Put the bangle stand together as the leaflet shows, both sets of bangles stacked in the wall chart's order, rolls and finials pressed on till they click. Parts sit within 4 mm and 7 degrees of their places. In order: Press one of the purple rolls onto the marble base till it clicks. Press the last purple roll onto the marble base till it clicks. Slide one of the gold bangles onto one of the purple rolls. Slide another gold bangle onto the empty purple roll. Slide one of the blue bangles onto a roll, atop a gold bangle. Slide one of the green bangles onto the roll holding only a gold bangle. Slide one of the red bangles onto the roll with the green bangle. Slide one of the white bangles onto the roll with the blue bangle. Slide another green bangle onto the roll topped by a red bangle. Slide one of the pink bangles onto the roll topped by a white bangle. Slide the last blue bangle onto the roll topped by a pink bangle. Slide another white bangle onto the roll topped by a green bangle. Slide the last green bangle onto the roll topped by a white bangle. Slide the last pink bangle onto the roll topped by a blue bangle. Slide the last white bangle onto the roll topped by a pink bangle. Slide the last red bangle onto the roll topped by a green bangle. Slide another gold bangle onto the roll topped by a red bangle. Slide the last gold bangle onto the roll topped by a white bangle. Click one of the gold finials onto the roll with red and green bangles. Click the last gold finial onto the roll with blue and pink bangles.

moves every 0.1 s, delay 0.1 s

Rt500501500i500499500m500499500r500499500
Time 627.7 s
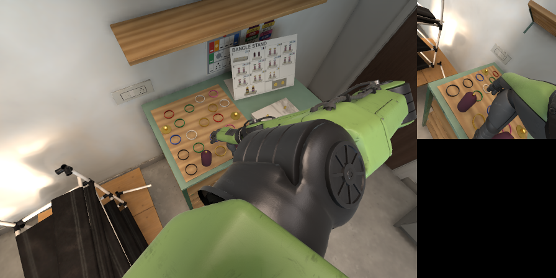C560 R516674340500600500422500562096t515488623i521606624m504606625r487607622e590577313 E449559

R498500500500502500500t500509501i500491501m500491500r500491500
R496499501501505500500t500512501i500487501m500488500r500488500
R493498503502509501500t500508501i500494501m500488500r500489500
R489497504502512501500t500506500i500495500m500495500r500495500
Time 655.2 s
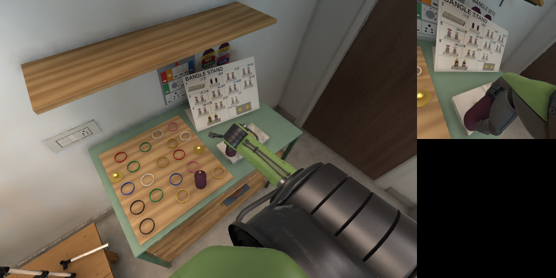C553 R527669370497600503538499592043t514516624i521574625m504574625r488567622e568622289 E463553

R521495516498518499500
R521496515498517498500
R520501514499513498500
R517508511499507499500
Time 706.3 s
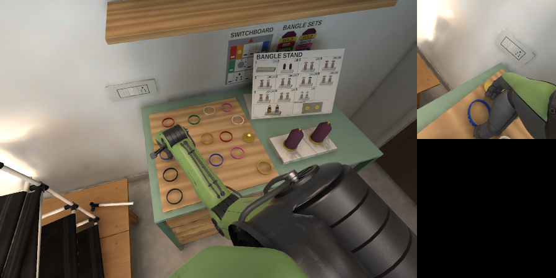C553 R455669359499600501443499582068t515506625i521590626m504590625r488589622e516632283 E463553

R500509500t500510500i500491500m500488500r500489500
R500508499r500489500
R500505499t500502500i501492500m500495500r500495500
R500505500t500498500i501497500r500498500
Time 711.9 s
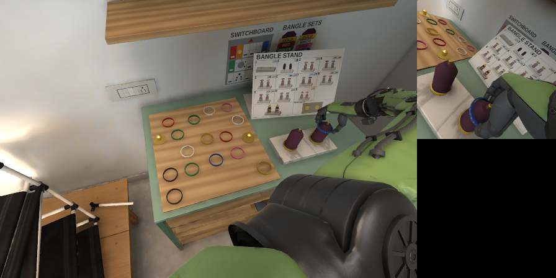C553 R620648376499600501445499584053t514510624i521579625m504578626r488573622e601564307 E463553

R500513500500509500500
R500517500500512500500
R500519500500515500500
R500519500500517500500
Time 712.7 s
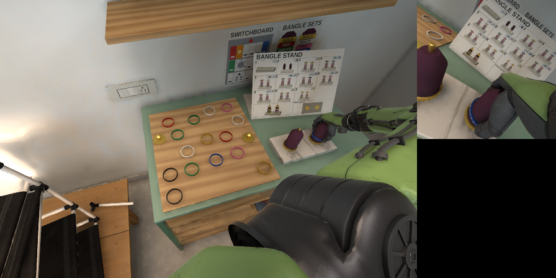C553 R620661376500600501481499598053t514510624i521579625m504578626r488573622e603567303 E463553

Rt500502500i500499500m500499500
R500501500500501500500t500499500i500501500m500501500r500501500
Rt500498500i500502500m500502500r500503500
Rt500497500i500503500m500504500r500504500
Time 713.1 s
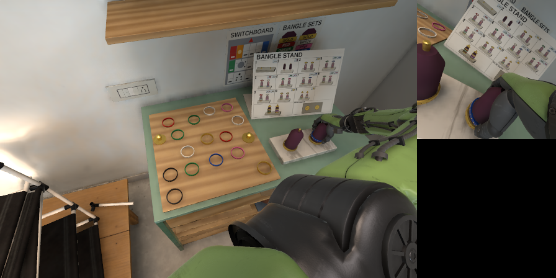C553 R621662376500600501487499599056t514509624i521581625m504579626r488574622e603567303 E463553

Rt500496500i500504500m500505500r500505500
Rt500493500i500509500m500512500r500516500
Rt501495500i500508500m500510500
Rt501498500
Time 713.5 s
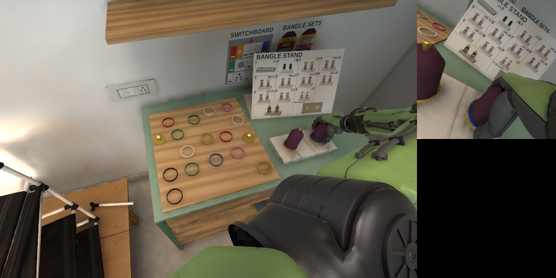C553 R621662376500600501487499599070t514503624i521588625m504588626r488586622e603567303 E463553

hold
R500499500500499500500
R500497500500495500500
R500493500500491500500
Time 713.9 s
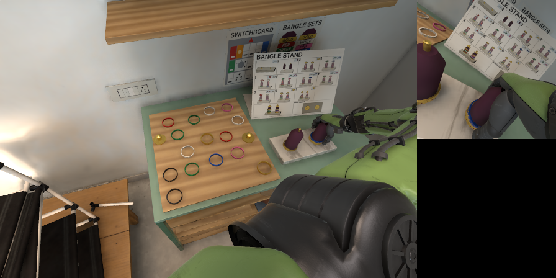C553 R621662376500600501485499599074t515502624i521591625m504592626r488592622e603567303 E463553

R500488500500487500500
R499484500500484500500
R499479500500482500500
R500475500500481500500
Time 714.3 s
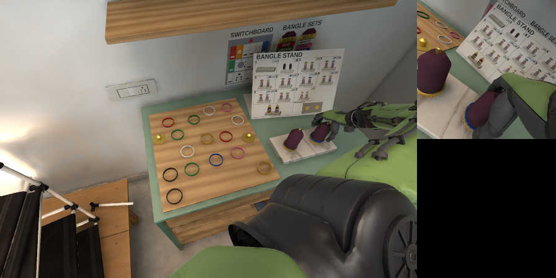C553 R620657376500600501465499594074t515502624i521591625m504592626r488592622e603566304 E463553

R500472499500480500500
R500470499500480500500
R499466499500481500500
R495464502500482501500
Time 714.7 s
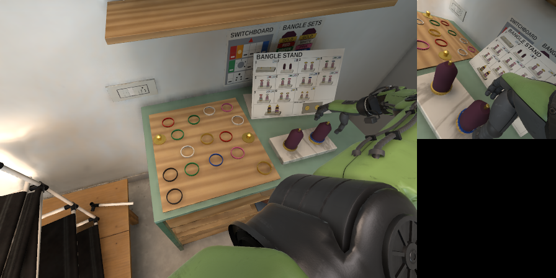C553 R621644377500600501439499579074t515502624i521591625m504592626r488592622e601563307 E463553

R486465509502483503500
R475473517505487504500
R464489524508495506500
R456504527509501508500
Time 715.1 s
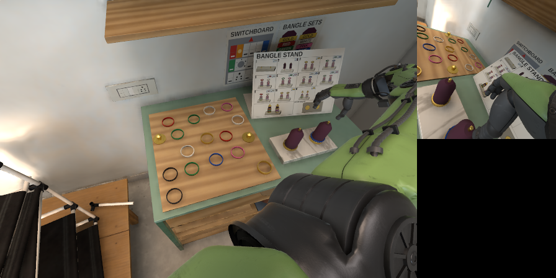C553 R613631382495600506423492564074t515502624i521591625m504592626r488592622e598560312 E463553

R455515525510505508500m500499500
R454519524510507508500
R453522522510509507500
R452522519510511506500
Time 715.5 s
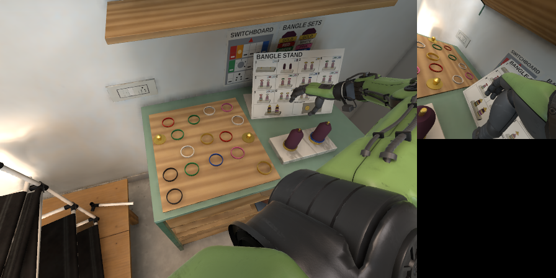C553 R593637393485597520430475567074t515502624i521591625m504591626r488592622e599562311 E463553

R450522517511512506500
R448521514511513506500
R447519511510514505500
R446517509509515504500
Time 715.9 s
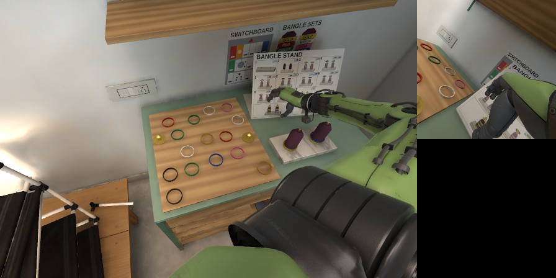C553 R571646401482591537445459573074t515502624i521591625m504591626r488592622e600573306 E463553

R444514508507516503500
R443511506505516503500
R442509505503515502500
R442506506501514501500
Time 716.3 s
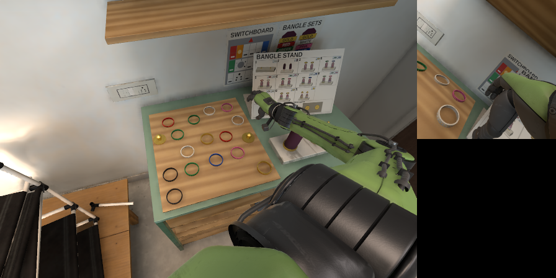C553 R548651404488586549465450579074t515502624i521591625m504591626r488592622e594593300 E463553

R441503506497513501500
R441501507494512500500
R442499507491510500500
R444498507488509500500
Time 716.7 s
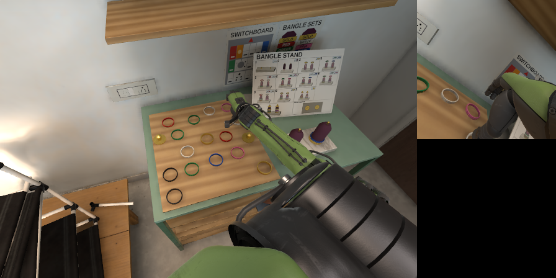C553 R523653407497589545481455587074t515502624i521591625m504591626r488592622e572614301 E463553

R444498506485507500500
R444499506483505500500
R446502505481503500500
R451507504481502500500
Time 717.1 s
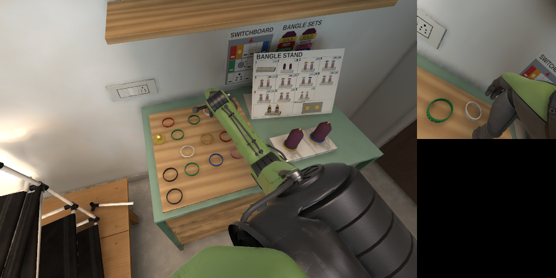C553 R499653409500597523489477597074t515502624i521591625m504591626r488592622e543620309 E463553

R460516502484500500500
R471523501488499500500
R484523500494499500500
R494517500498499501500
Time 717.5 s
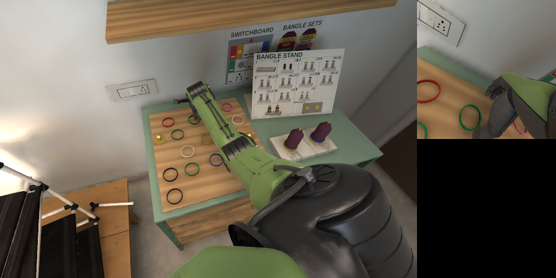C553 R483660409500600501489499599074t515502624i521591625m504591626r488592622e522613318 E463553

R499509499
hold
hold
R500506500500499500500t500503500i500499500r500497500
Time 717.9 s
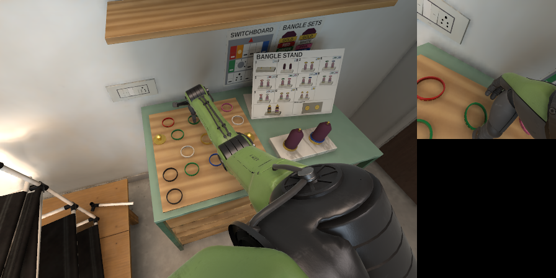C553 R483664409500600501488499599074t515502624i521591625m504591626r488592622e520612318 E463553

R500512500t500507500i500496500m500498499
R500516500500499500500t500503500i500497500
R500516501500498500500t500504500i500497500m500498500r500495500
R500514500t500504500i500496500m500497500r500497500
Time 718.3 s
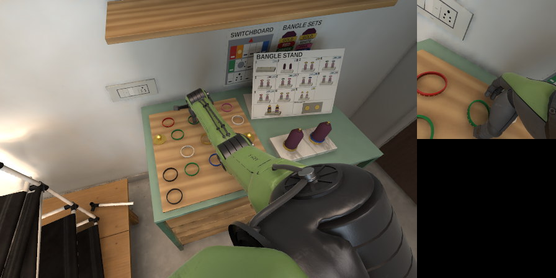C553 R483669409500600501487499599067t515507624i521588625m504589625r488589622e519612318 E463553

R500510500t500505500i500490500m500489500r500490500
R500506500t500505500i500495500m500489500r500495500
Rt500505500i500495500m500495500r500495500
Rt501502500i500499500m500501500r500495500
